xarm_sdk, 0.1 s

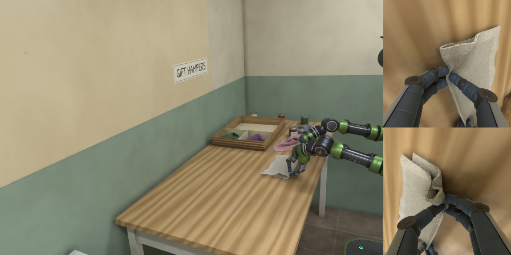R 487 -61 805, 37 19 -91, -81 -41 -41, 0, tips 0 -12 146, 12 5 147, -12 3 147. L 487 123 803, 37 -16 -91, 83 -38 41, 1, tips 0 13 146, 12 -5 147, -12 -5 146. Base. Camera 225 1556 1500, 47 -83 -29, -88 -47 -8
right.set_servo_cartesian([486.8, -61.1, 804.8, -155.8, 0.0, -63.2])
right.set_gripper_position(0)
right.move_thumb(0.0, -12.4, 145.9)
right.move_index(11.5, 4.9, 146.8)
right.move_middle(-11.5, 3.5, 147.0)
left.set_servo_cartesian([487.4, 122.7, 803.5, 156.0, -0.4, 65.9])
left.set_gripper_position(6)
left.move_thumb(0.0, 12.8, 145.9)
left.move_index(11.5, -5.3, 147.2)
left.move_middle(-11.5, -5.1, 146.0)
base.move(0.0, 0.0, 0.0)

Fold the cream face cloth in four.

right.set_servo_cartesian([486.5, -62.8, 804.2, -155.8, 0.0, -63.2])
right.set_gripper_position(184)
right.move_thumb(0.0, -25.8, 145.3)
right.move_index(11.5, 24.7, 146.2)
right.move_middle(-11.5, 22.8, 146.4)
left.set_servo_cartesian([487.3, 123.7, 803.0, 156.0, -0.5, 66.0])
left.set_gripper_position(191)
left.move_thumb(0.0, 26.3, 145.3)
left.move_index(11.5, -25.0, 146.6)
left.move_middle(-11.5, -23.8, 146.5)
